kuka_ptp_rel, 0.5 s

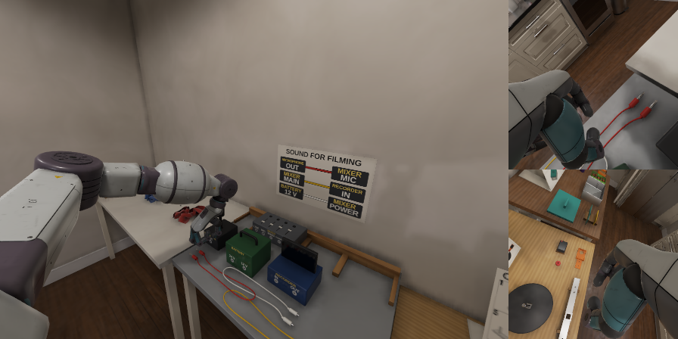R joints 147 65 -120 112 -88 106 -34, 613 -414 335, 6 25 -97, -24 -94 -25, 10, tips 24 37 133, 26 80 136, 9 54 93. L joints 131 71 -127 86 -84 98 -5, 591 647 138, 18 -6 -98, 94 -27 19, 12, tips 24 -36 133, 26 -81 135, 9 -55 93. Torso joints 487. Base. Head 40 18. Camera 183 60 676, 73 61 -31, 64 -77 0

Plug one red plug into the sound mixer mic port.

R: PTP_REL {A1 0.19, A2 0.02, A3 0.10, A4 0.00, A5 0.06, A6 0.14, A7 -0.03}
R: GRIP(9.7)
L: PTP_REL {A1 -10.25, A2 -1.08, A3 4.33, A4 -13.25, A5 5.62, A6 -3.02, A7 5.71}
L: GRIP(11.8)
SET_torso({t1 -1.1})
